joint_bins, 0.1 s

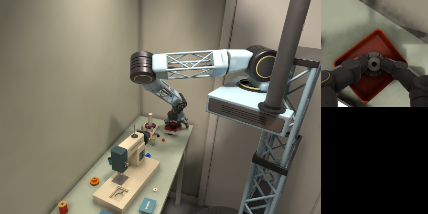R joints -40 92 -46 121 154 37 13, 591 -167 38, 35 -37 -86, -64 -76 7, 17, tips 0 -22 175, 30 101 174, 0 19 178, -30 94 177. Torso joints 765. Camera -188 999 817, 56 -72 -42, -78 -63 3

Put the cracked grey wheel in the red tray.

128 128 128 128 128 128 128 30 128 128 128 128 128 128 128 128 128 128 128 128 128
